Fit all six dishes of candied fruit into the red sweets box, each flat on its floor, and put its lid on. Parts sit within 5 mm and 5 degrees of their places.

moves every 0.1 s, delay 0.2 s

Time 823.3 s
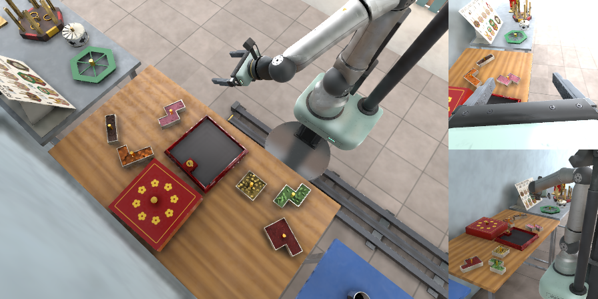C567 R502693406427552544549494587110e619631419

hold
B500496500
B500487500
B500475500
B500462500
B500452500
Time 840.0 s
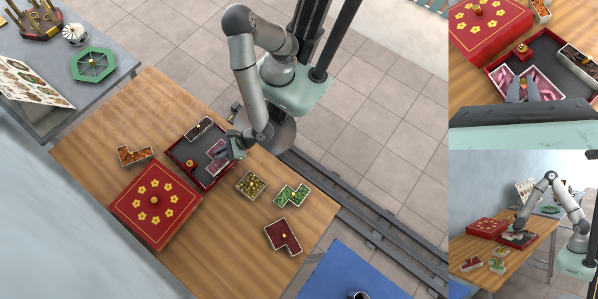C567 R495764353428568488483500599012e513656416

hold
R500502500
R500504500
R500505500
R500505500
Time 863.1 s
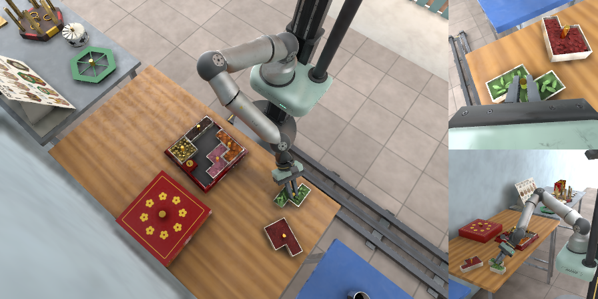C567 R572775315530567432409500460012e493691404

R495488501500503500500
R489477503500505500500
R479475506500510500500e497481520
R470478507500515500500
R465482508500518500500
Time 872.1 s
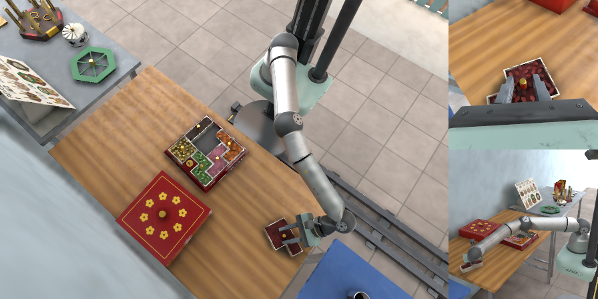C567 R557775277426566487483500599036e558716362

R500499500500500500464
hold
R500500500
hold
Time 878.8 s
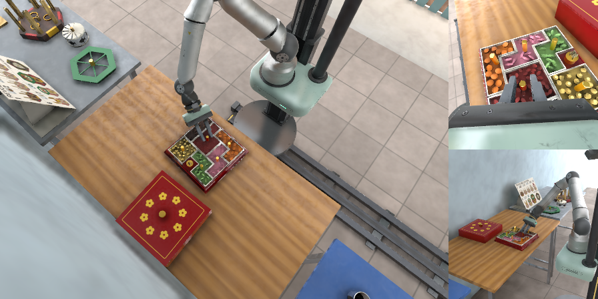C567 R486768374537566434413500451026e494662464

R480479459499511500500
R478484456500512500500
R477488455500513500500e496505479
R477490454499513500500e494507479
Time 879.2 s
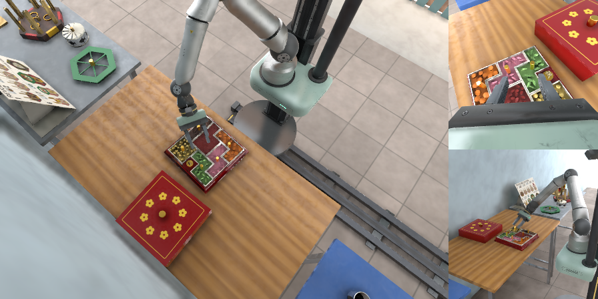C567 R479757360527565429407500464056e498657458

R477492455499513500500
R477495454499513500500
R476497454499514500500
R475498454499514500500
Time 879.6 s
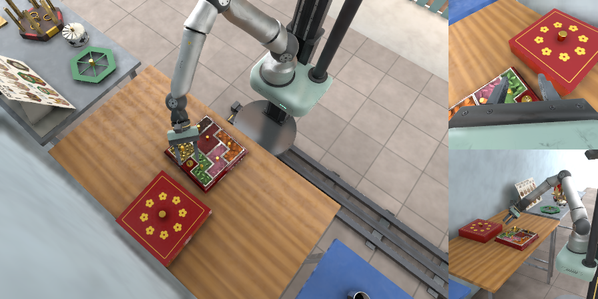C567 R469753339514565425402500482056e497659447

R476499453499514500500
R476501454499513501500
R477504455499513501500
R477505457499513500500
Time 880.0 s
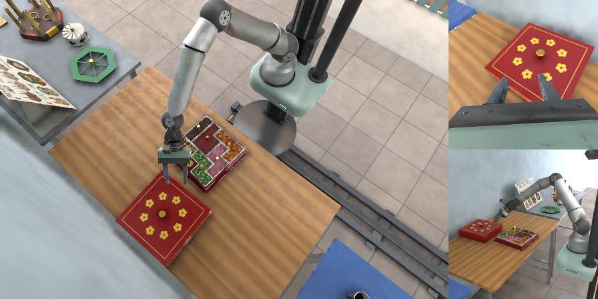C567 R458752319499564423400501502056e496664432

R480508463500512500500
R484510470500509501500
R489512480500506501500
R492513488500505501500
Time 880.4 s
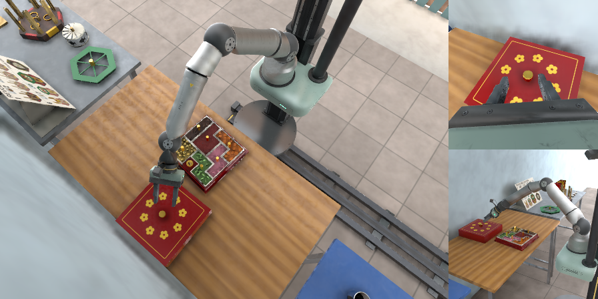C567 R449754301485563424402501520056e500671413

R496508494
hold
hold
R500501500
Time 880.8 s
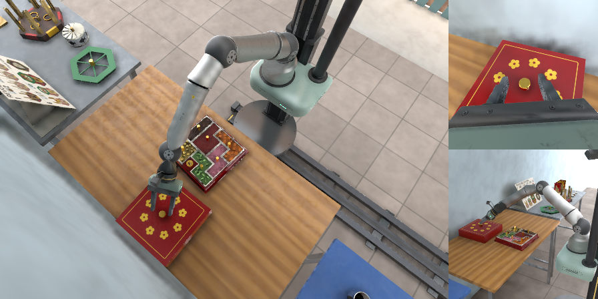C567 R446758296481563425403500525056e500676406

hold
hold
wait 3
R498509497
R497516494
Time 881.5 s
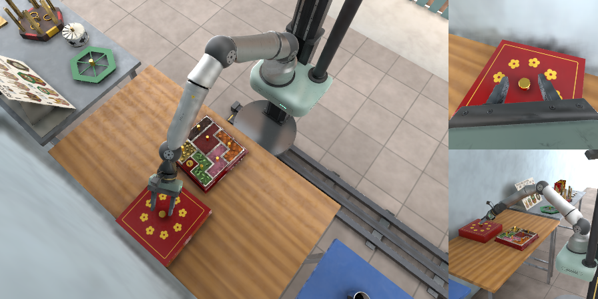C567 R446758296481563425403500525056e500676406

R498517494
R500513497
R499510499
R500508500
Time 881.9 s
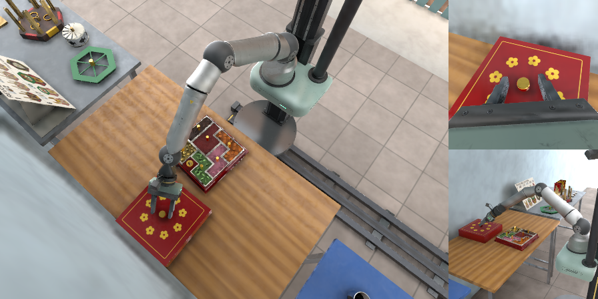C567 R445764294481563425403500525056e499681405

R500503500
hold
R500500500500500500460
R500500500500500500460
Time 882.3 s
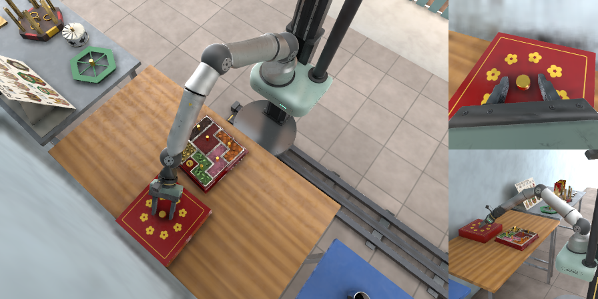C567 R445767294481563425403500525056e497683405

R500500500500500500460
R499500500500500500475
R500498500
R500487501
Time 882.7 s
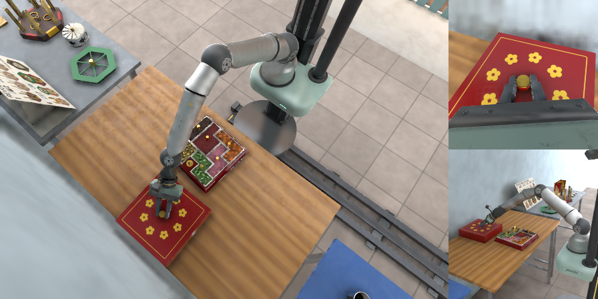C567 R445767294481563425403500525026e497683405

R502473504
R508463514
R514463525500501500500e509463528
R518468534500502500500e506463538
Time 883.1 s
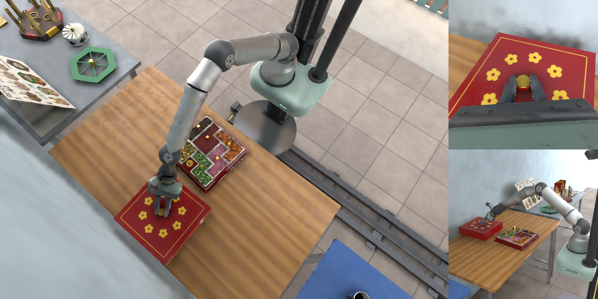C567 R446759296481563425403500525026e500679405

R521475539e504466542
R523481541499501499500e502472546
R524486543499502499500e499478549
R525490544500502500500
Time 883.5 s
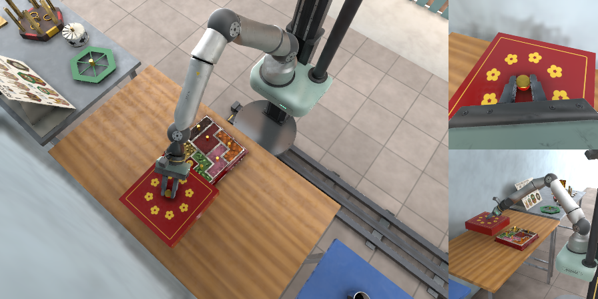C567 R454747311479563425404500527026e503663420

R525492544
R525496544500501500500
R525498545500502499500e497496550
R525500545e500498549
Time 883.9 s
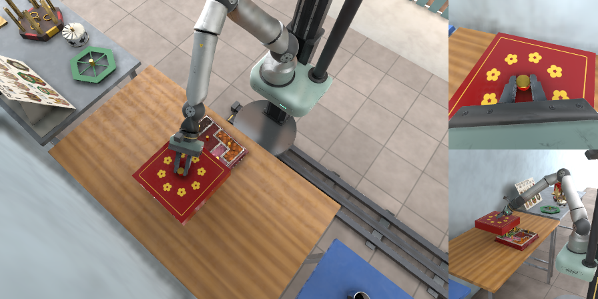C567 R465743330476563426405500530026e502655442

R524504544500501500500e499503547
R523509543499502500500e497508545
R523512540e495512542
R519516533500501499500e491517534
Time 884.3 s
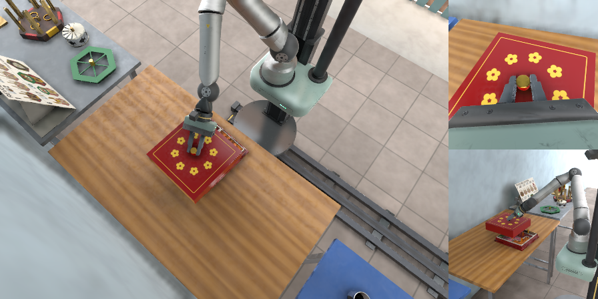C567 R476744350474563427406499533026e501655464

R513519524e487521524
R507520513e484522513
R503518505e484520505
R502510501e491512501
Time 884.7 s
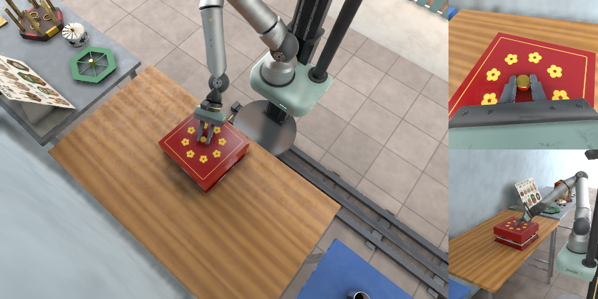C567 R483752363473563427406500535026e497661479

R501503500e497504500
Re500500499
hold
hold
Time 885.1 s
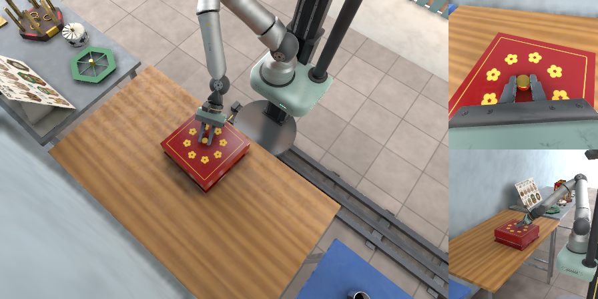C567 R483756363473563427406500535026e493667480

R500501501
R500503501499500501500
R500505501
R500505501
R500505500
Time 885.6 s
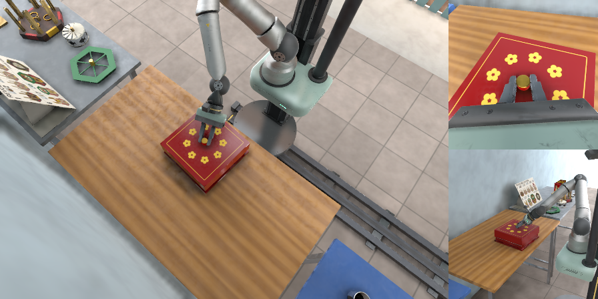C567 R483757364473563427406500535026e492668481

R501505500
R501505500
R500505500
R500505500
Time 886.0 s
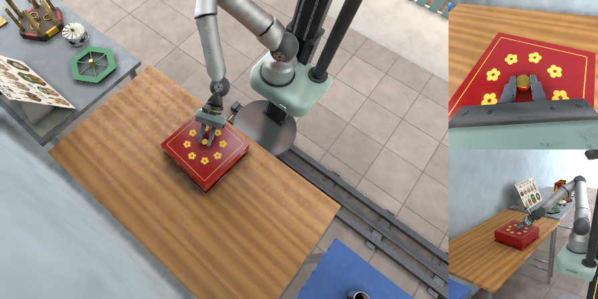C567 R483759364473563427406500535026e489672481

R500504500
R500504501
R500505501
R500505500
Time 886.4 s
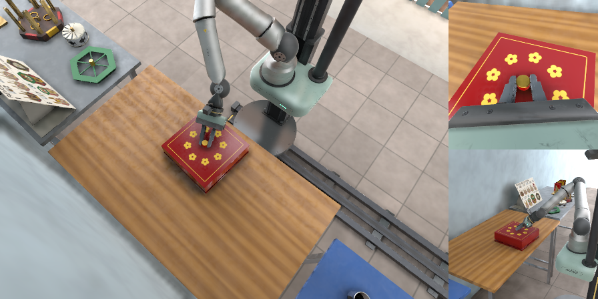C567 R483762364473563427406500535026e487674481

R500504500e496508501
R500502500e497506501
Re498504500
hold
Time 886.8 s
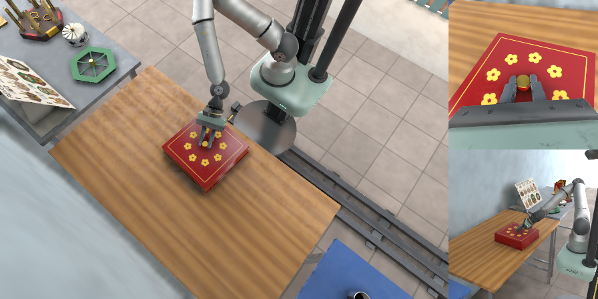C567 R483764364473563427406500535026e486677481

hold
R500499500
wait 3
R500500500500500500519
hold
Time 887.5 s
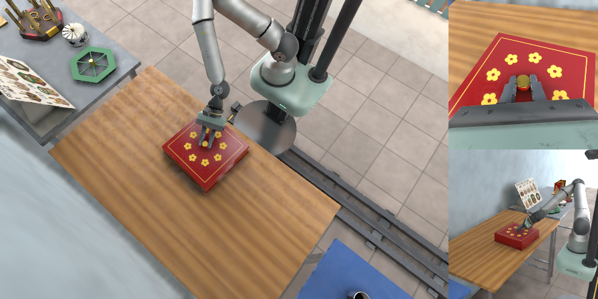C567 R483764364473563427406500535026e485678481

hold
hold
R500499501
R502489503
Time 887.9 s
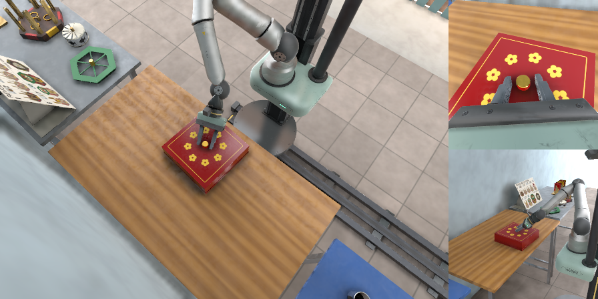C567 R483764364473563427406500535045e485678481

R503477507
R505467513
R507462519
R508467521
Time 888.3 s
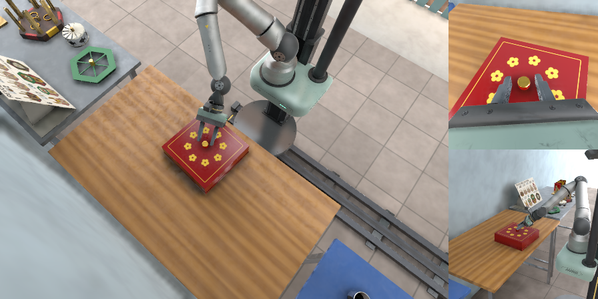C567 R484757366473563427406500535045e490672483

R507474520
R507482516
R506487513
R503493508
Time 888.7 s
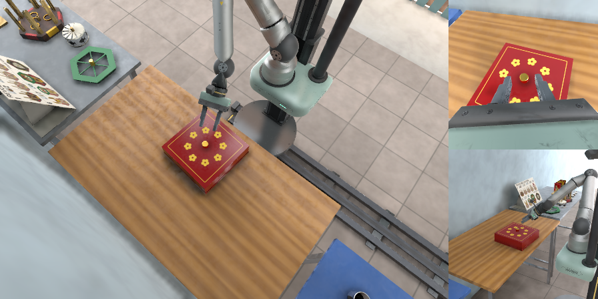C567 R487743375473563427406500535045e509655490

hold
hold
hold
hold
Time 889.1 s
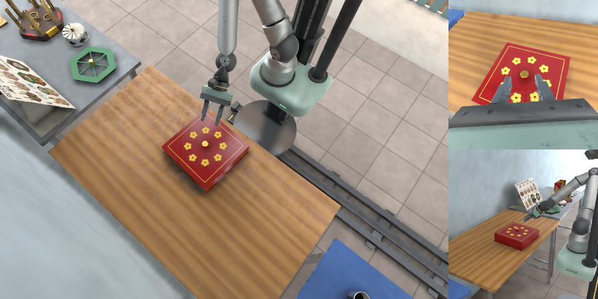C567 R489741378473563427406500535045e516652494

R499499500
hold
hold
hold
hold
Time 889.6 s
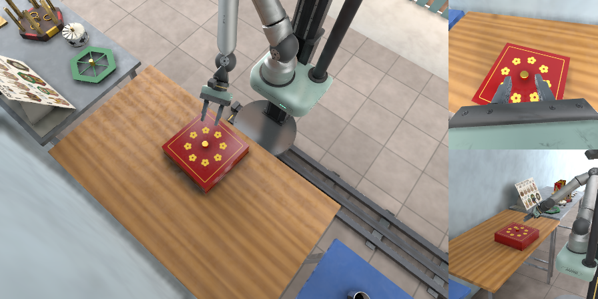C567 R489740378473563427406500535045e517652494

hold
hold
hold
hold
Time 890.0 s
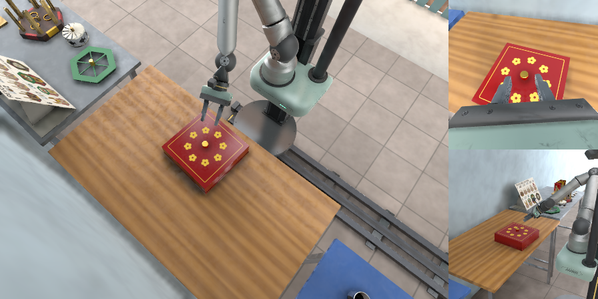C567 R489740378473563427406500535045e517652494

hold
hold
hold
hold
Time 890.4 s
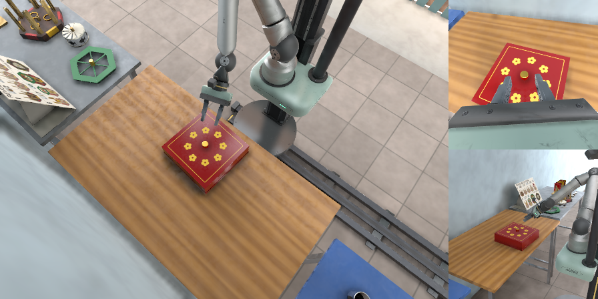C567 R489740378473563427406500535045e517652494

done
